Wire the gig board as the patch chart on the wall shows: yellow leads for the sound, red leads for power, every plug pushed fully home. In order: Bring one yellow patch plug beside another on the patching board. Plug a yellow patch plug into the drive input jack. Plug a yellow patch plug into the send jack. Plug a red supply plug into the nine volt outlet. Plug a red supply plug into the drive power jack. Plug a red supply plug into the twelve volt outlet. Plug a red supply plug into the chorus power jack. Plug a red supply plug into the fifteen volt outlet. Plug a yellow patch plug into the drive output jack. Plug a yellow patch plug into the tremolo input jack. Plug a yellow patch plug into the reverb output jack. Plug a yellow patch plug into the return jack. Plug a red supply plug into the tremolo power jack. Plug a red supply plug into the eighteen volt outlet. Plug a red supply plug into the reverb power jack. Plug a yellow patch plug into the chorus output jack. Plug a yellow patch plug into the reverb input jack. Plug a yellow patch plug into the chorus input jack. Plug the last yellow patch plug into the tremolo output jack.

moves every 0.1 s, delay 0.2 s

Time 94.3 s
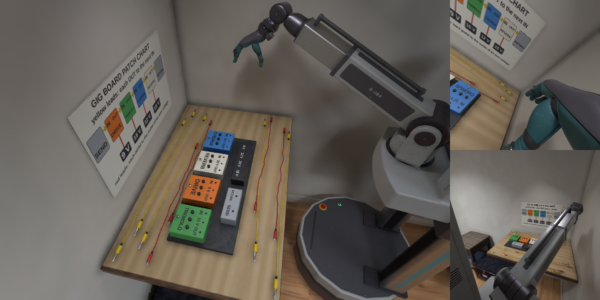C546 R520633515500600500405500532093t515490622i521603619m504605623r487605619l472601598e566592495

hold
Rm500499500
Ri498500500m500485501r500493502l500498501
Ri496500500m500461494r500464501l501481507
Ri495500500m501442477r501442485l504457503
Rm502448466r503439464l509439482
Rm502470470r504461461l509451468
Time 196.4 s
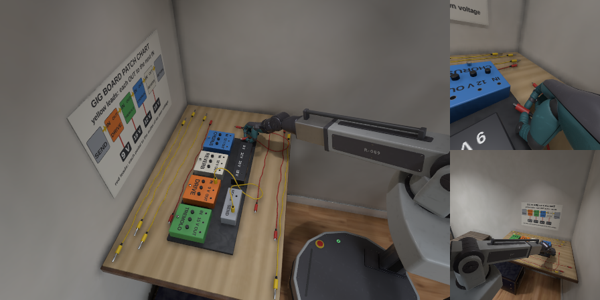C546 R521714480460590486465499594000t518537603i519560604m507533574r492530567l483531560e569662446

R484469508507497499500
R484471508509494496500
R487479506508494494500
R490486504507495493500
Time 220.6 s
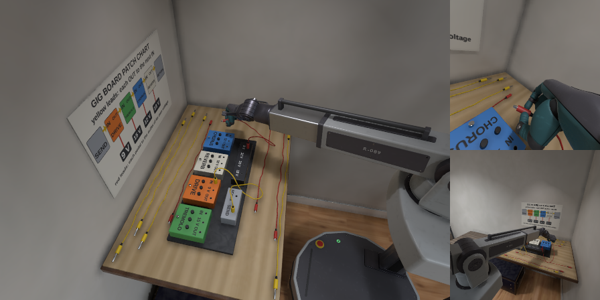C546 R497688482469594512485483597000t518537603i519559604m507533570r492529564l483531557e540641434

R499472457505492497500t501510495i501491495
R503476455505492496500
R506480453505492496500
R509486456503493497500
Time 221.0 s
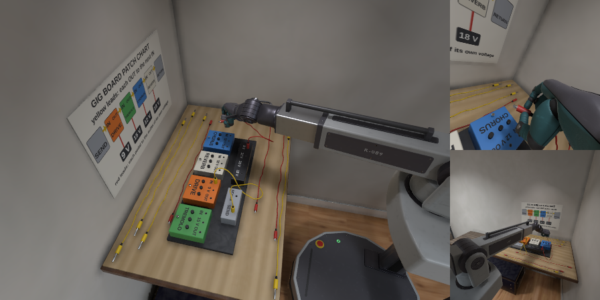C546 R496675464472594516474476593000t518537603i520558603m507533570r492529564l483531556e543632417

R509492463501494499500
R493498475500495499500
R471501489500496499500
R456504496501496497500i501493496
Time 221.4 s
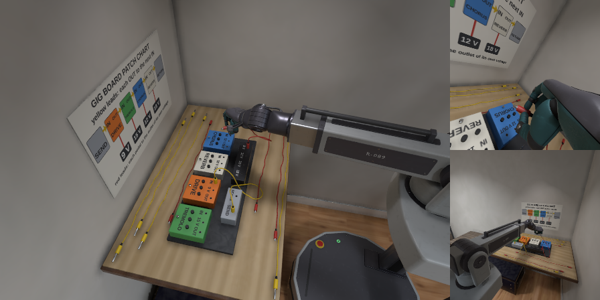C546 R500670447473595518464473589000t518537604i520557603m507533570r492529564l483531556e548628404

R455506496504495493500t501510494
R464506495506495490500t501511493
R475505496506496490500
R482504496506497491500t501507495i501496498
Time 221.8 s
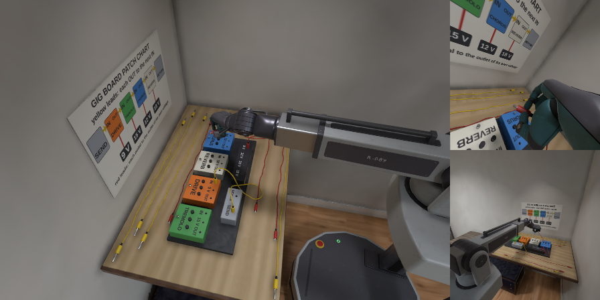C546 R483671444479596520456472586000t518538604i519558603m507533570r492529564l483531556e530629403

R484504496506497491500t501505497i500498499
R485505495505497491500i500497499m500500501l501500501
R486506495505497491500
R487507494505498491500r500500499l501500502
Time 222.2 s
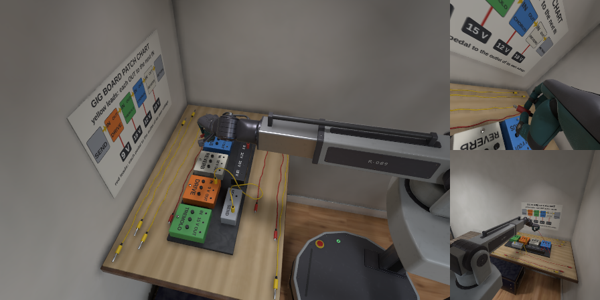C546 R476673442491595528448471581000t518538603i519559604m507533570r492529564l483531556e520631399

R487507494506498490500
R488507494506497490500
R489508492505497490500
R491509491505498491500
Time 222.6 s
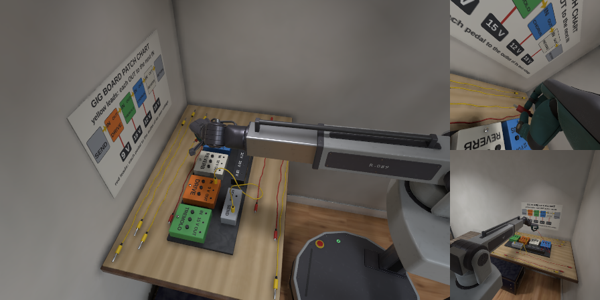C546 R471676439504593536442473576000t518538603i519559604m507532571r492529564l483530557e511634395

R491510491505498491500
R493510490505498490500
R496510490505498490500
R497509490505497491500
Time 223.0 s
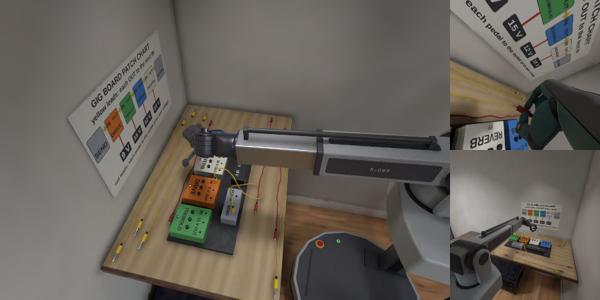C546 R467680436515589544435475572000t518538603i519559604m507532571r492529564l483530557e504638390

R497509489505497491500
R499509489506498490500
R501509488506498490500
R502508488505498490500
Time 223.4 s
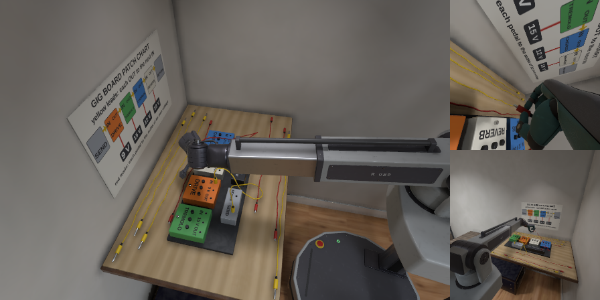C546 R466684431525582551429479568000t518538603i519559604m507532571r492529564l483530557e500643384

R503508488505498491500
R504508487506498491500
R506507488506499490500
R506506488505499490500
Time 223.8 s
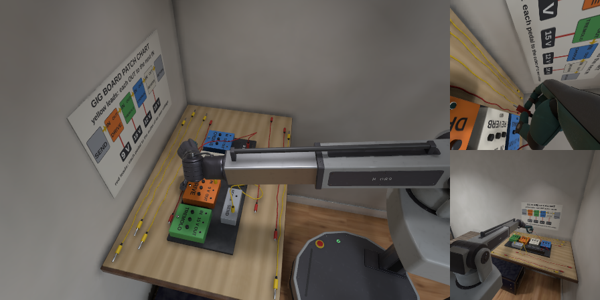C546 R468687426534573559425483564000t518538603i519559604m507532571r492529564l483530557e498648377

R506505488506498490500
R507505488506498491500
R508505488506499491500
R508505488506499490500
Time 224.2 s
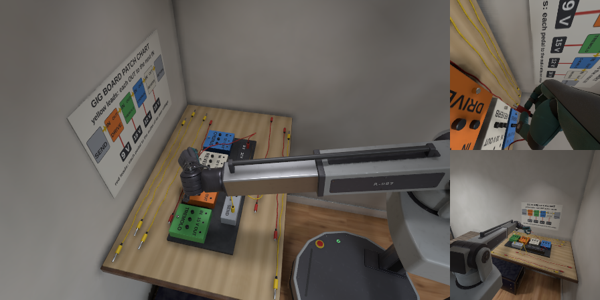C546 R471689421542562566421489561000t518538603i519559604m507532571r492529564l483530557e498653370

R508505488506499490500
R513507483507498490500
R521509477507497489500
R523512475505497490500m500500501
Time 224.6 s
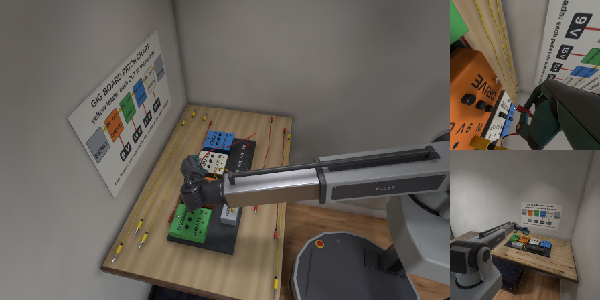C546 R475691415548549572419494558000t518538603i519559604m507532571r492529564l483530557e499659362

R521514478502497493500
R515515485501497496500t500506496i501495497
R509515492500499497500t500505497i501496498m500500499
R503511497
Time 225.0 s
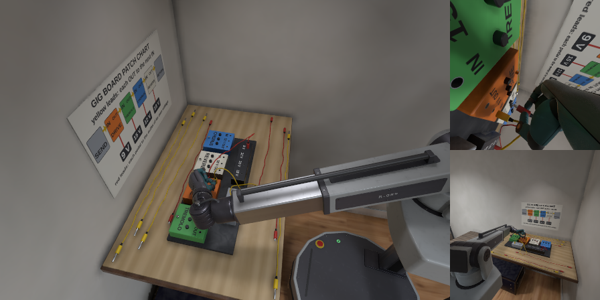C546 R484695406549538578415500553000t518538603i519559604m507532571r492529564l483530557e508665353

Rm500501500
Rm500500501
hold
hold
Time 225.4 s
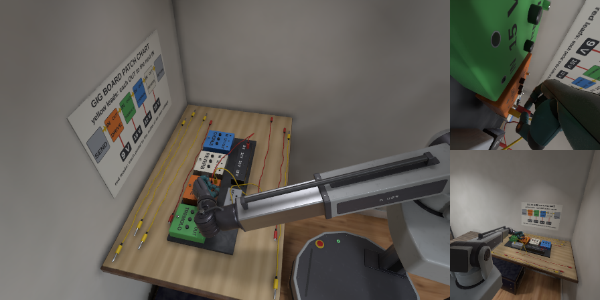C546 R486699404550537578415502553000t518538603i519559604m507533571r492529564l483530557e508668353

hold
hold
R500500502
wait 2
R503501499504499498500
R504502498507499496500t501507496i501494497r499501499
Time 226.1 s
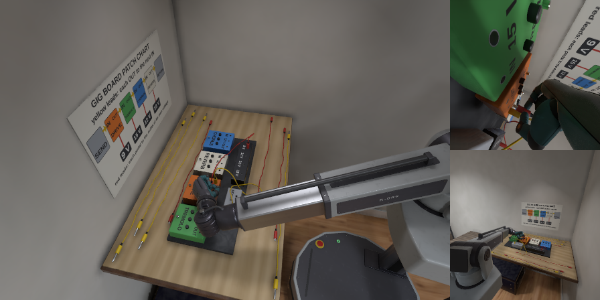C546 R486699404550538578415502553000t518538603i519559604m507532571r492529564l483530557e508668353

R503502498506500497500t501509495i501492496
Rm500500499l500500501
Rt501510494r500500498
Rl501500500
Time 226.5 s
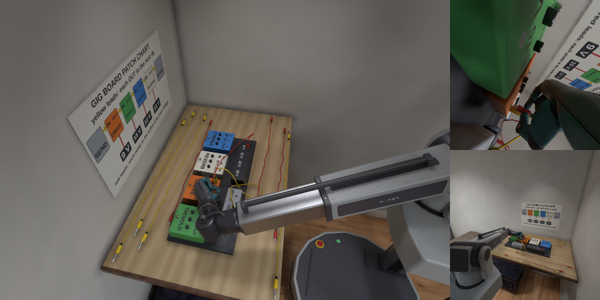C546 R487699403551530581415501553000t518538603i519558604m507532571r492529565l483531557e509671351

Rm500500499
hold
Rt501509495i502492495
R500500501499500500500
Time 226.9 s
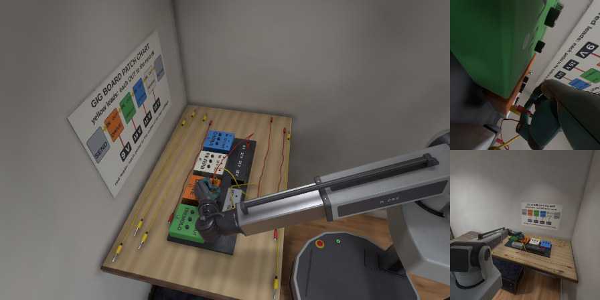C546 R487699403551530581415501553000t518538604i519558604m507532570r492529564l483530557e509671351

R499500501498500499500
R499501501
hold
R500502501
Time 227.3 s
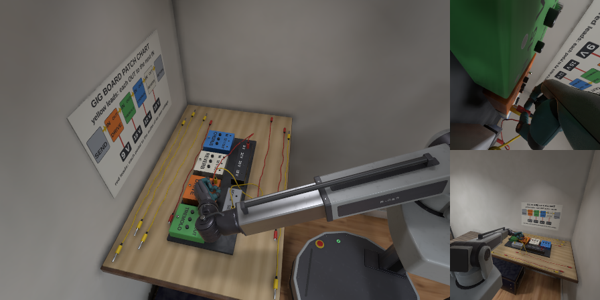C546 R487699403551531580415503553000t518538604i520558603m507532570r492529564l483530557e508671351

R500502501
R500502501
hold
R500501501
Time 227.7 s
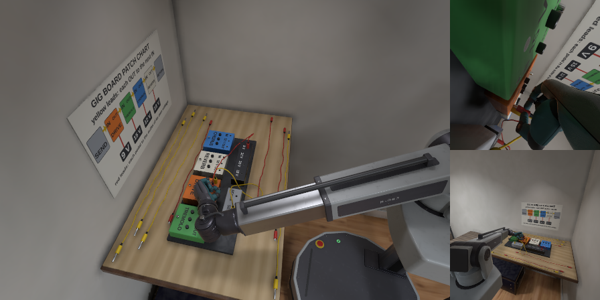C546 R487700403551531580415503553000t518538604i520558603m507532570r492529564l483530557e508671351

R500502501
hold
R500502501
hold
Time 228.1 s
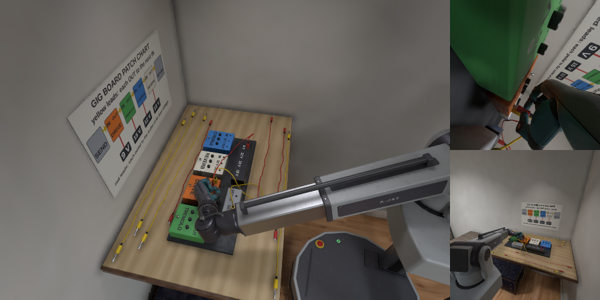C546 R487701403551531580415503553000t518538604i520557603m507532570r492529564l483530557e508672351

R500502501t501510494i501492496
R500503502t501512492i501490494
R500500501t501513492
hold
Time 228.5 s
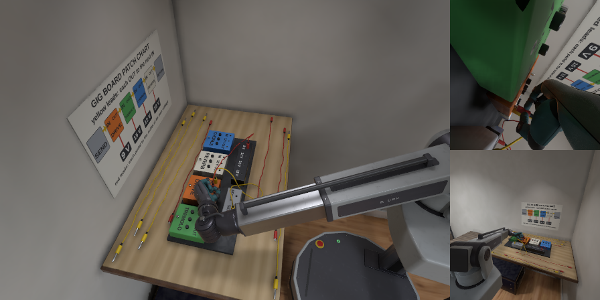C546 R487701403551531580415502553000t518538604i520557603m507532570r492529564l483530557e508672351

R500499501
hold
hold
R500500501t501508495i500493496l500501500
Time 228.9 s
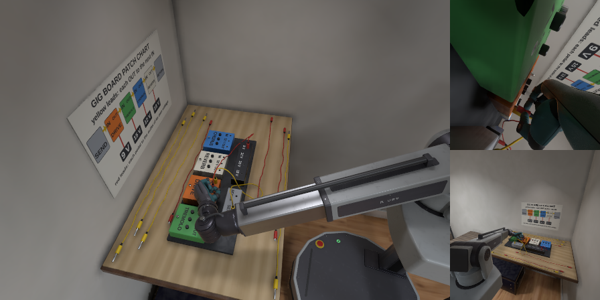C546 R487701403551531580415503553000t517538604i520557603m507532570r492529564l483530557e508672351

R500502501
R500503501i501493496
R500504501t502509494i502492496
R500505501t502511492i502490494
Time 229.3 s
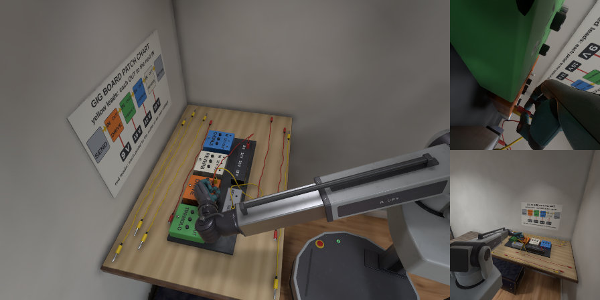C546 R487701403551531580415503553000t517538604i519558603m507532570r492529564l483531556e508673351

R500506501t502513491i502488493l501500501
R500507502t503515490i503487491
R500507502t503517488i503485489
R500507501t504519487i503484488
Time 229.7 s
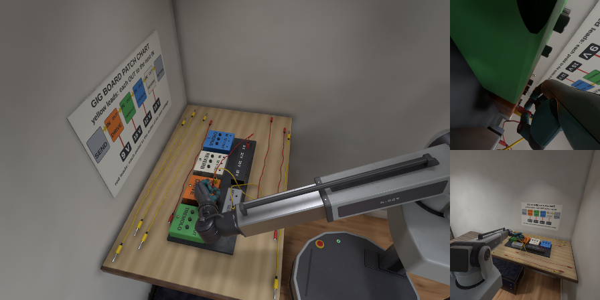C546 R487702403551531580415502553000t516538604i520558603m507532570r492529564l483531556e508674351

R500507501i504484488
R500507502
R500508502
R500508502
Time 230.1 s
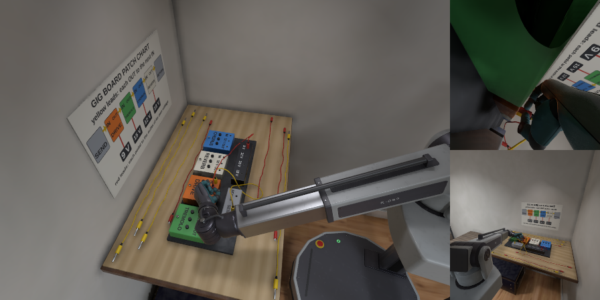C546 R487704403551531580415502553000t515539604i519558603m507532570r492529564l483531557e508675351

hold
hold
R500503502
R500500502
hold
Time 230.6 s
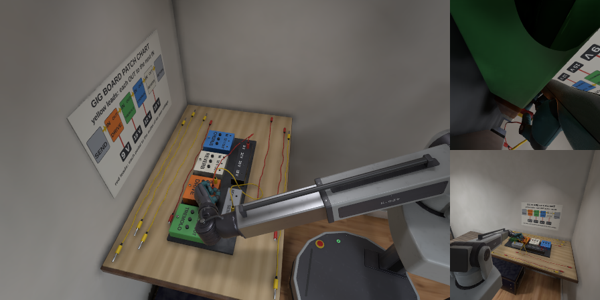C546 R487704403551531580415502553000t513539604i519558603m507532570r492529564l483531557e508675351

R500500502
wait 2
Rt503510494i502491495
Rt499500500i500501500r499500500l499500500
Rt500499500r500500499l499500500
Rr501500500l501500500
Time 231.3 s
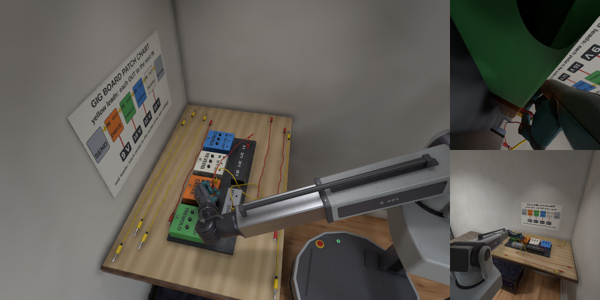C546 R487704403551531580415503553000t515539604i520558603m507532570r492529564l483531557e508675351

Rt500499500i499501500r501500500l501500500
Rt500498500i499502501
Rt500494501i499506501m500500501r499500501l500500501
Rt501490500i498510502m500500503r499501505l500499505
Rt503492501i499508502m500502511r499500506l500500509
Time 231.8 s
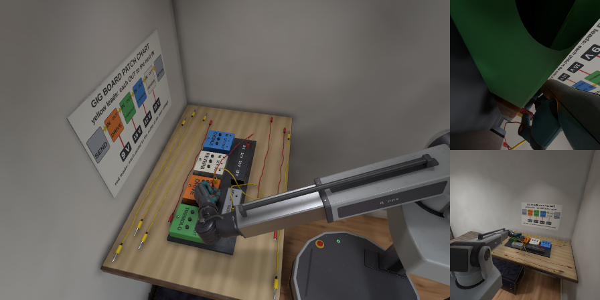C546 R487704403551531580415503553000t514536604i519560603m507532570r493529564l482531556e508675351

Rt503496500i499503501m500501508r499500504l500500506
Rt502500500m500503509r499500506l500502508
Rm500501503r500500505
Ri500499500m500501503r500500505l500501506
